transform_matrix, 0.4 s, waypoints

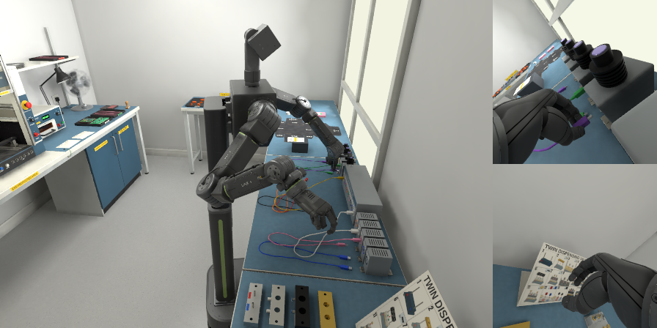R 183 -601 1160, 25 -17 -95, 60 -75 29, 25, tips 12 20 105, 20 58 105, 5 58 105, -8 33 55, -18 32 50. L 555 246 860, 7 -2 -100, -22 -97 0, 7, tips 12 -30 104, 19 -49 105, 5 -49 105, -9 -36 47, -18 -35 43. Base. Camera -83 -1223 1698, 8 88 -46, 100 -9 -1
right matrix: 0.763 0.596 0.249 0.183 0.640 -0.750 -0.166 -0.601 0.088 0.286 -0.954 1.160; gripper: 0.025; thumb: 0.012 0.020 0.105; index: 0.020 0.058 0.105; middle: 0.005 0.058 0.105; ring: -0.008 0.033 0.055; little: -0.018 0.032 0.050
left matrix: 0.972 -0.225 0.067 0.555 -0.224 -0.974 -0.017 0.246 0.069 0.002 -0.998 0.860; gripper: 0.007; thumb: 0.012 -0.030 0.104; index: 0.019 -0.049 0.105; middle: 0.005 -0.049 0.105; ring: -0.009 -0.036 0.047; little: -0.018 -0.035 0.043
base: 0.000 0.000 0.000

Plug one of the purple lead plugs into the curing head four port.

right matrix: 0.763 0.596 0.250 0.182 0.640 -0.750 -0.166 -0.601 0.088 0.287 -0.954 1.161; thumb: 0.013 0.020 0.105; index: 0.020 0.059 0.106; little: -0.018 0.033 0.050
left matrix: 0.971 -0.227 0.071 0.576 -0.226 -0.974 -0.018 0.240 0.074 0.001 -0.997 0.859; gripper: 0.000; thumb: 0.014 -0.048 0.097; index: 0.018 -0.040 0.101; middle: 0.005 -0.039 0.101; ring: -0.009 -0.035 0.047; little: -0.018 -0.035 0.042
